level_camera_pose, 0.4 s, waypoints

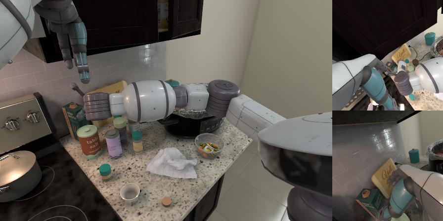R -335 415 703, -70 63 34, 43 -1 90, 90, tips 22 3 153, 30 113 155, 6 114 154. L -228 153 471, 0 100 0, 52 0 -85, 119, tips 21 14 152, 30 -130 154, 6 -130 154. Camera 620, 0 51 86, 100 0 0
R416604426430563534543499590090t500500500i500500500m500500500 L443538368500600500552500415119t500500500i500500500m500500500

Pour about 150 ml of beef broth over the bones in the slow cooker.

R411605425431561539548499588090
